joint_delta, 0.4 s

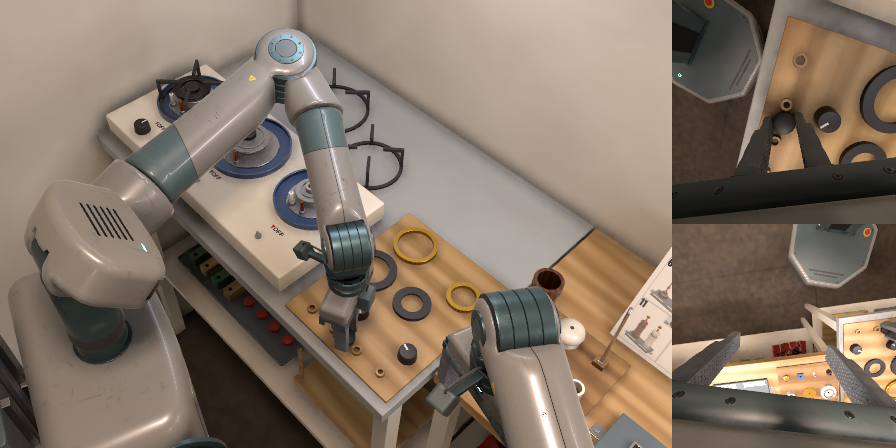R joints 125 54 -92 124 -58 100 -108, 432 -263 274, 0 0 -100, 0 100 0, 128. L joints 104 25 -109 131 -89 72 -125, 423 76 21, 0 0 -100, 75 66 0, 33. Torso joints 646. Base. Camera 108 -522 1135, 28 58 -77, 90 -44 0

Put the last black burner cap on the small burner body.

R500500500500500500500500 L513501511499521506494490 B500500500
